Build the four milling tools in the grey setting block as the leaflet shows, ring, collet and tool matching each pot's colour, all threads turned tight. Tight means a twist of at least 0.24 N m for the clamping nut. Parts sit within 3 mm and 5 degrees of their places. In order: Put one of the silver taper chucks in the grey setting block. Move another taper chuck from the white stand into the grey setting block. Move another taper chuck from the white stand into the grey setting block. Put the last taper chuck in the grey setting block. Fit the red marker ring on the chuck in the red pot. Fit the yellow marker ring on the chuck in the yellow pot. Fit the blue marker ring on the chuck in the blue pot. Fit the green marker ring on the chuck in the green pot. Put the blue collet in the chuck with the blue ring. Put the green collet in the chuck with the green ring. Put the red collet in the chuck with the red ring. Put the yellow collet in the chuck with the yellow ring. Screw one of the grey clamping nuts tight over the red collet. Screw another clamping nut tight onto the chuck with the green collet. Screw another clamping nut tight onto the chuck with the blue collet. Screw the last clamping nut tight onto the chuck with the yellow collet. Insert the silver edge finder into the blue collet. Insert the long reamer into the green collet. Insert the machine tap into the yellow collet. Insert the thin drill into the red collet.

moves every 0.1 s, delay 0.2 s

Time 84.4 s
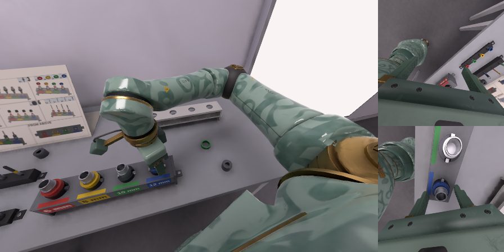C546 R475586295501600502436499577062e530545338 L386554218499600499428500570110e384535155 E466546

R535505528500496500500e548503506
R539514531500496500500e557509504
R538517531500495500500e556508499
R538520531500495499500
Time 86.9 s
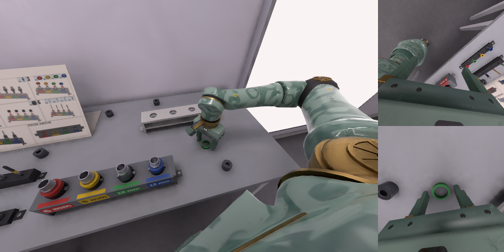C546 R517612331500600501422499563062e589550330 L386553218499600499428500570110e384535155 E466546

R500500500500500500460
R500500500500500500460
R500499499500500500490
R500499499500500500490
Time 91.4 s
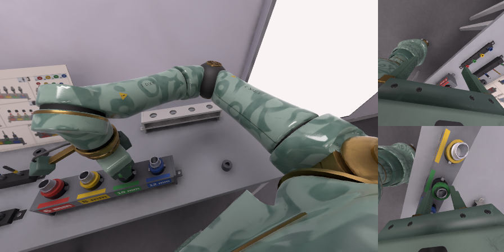C546 R453584290489599509423486563041e513541331 L386554218499600499428500570110e384535155 E466546

R499501500498500497500
R500502500496500495500
R500503500495500494500
R501505499495500494500
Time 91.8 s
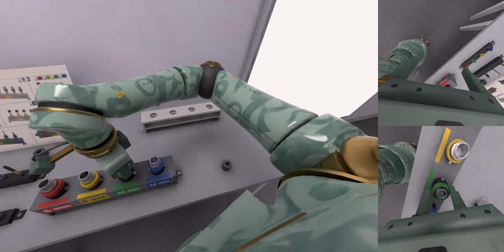C546 R453585290493600507423490563041e513541331 L386554218499600499428500570110e384535155 E466546

R501507499497500496500
R500508500
R500507500
R501506500
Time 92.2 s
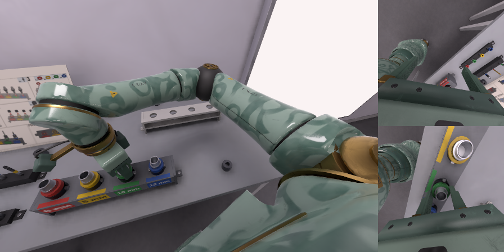C546 R453587290500600501422499563041e512542330 L386554218499600499428500570110e384535155 E466546

hold
hold
R501501500500500500521
hold
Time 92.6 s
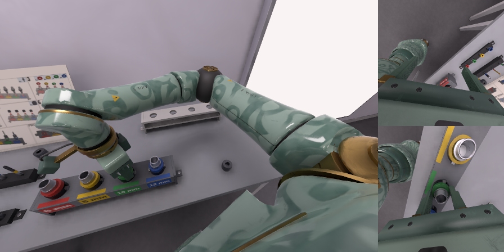C546 R453589290500600501422499563041e512544330 L386554218499600499428500570110e384535155 E466546

hold
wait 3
E507500
E529500
E561500
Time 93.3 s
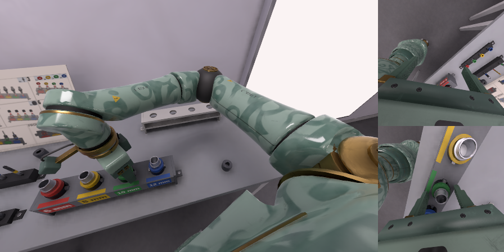C546 R453590290500600501422499563062e512544330 L386554218499600499428500570110e384535155 E466546

E595500
E622500
E637500
E638500
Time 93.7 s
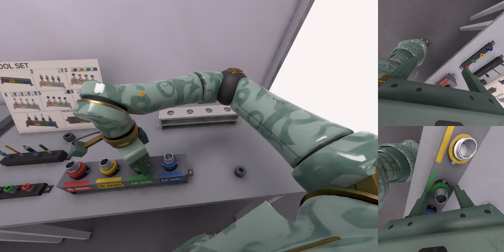C546 R467590298500600501437499578062e532544326 L386554241499600500444500583110e371535180 E477546

E624500
E599500
E563500
hold
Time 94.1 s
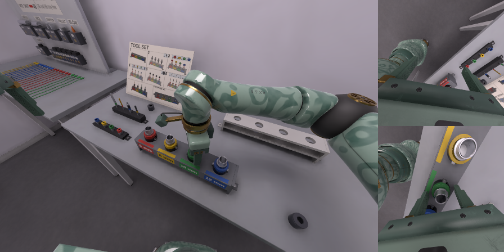C546 R509590305501600501489499599062e579544293 L411554301499600500498500600110e365535258 E510546

hold
hold
hold
hold
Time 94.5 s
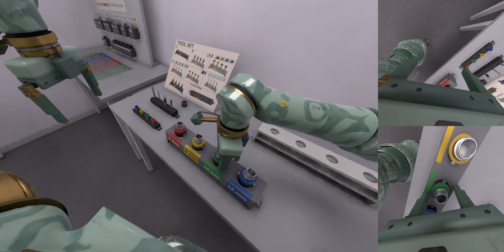C546 R525590301501600501511499599062e591544275 L428554318499600500520500598110e374535287 E523546

hold
R500490500e499498501 L500504507500501500460
R501480500 L500509516500502500460
R507471499500501500500 L501515527500503500460
R516466497 L501519535500504500460
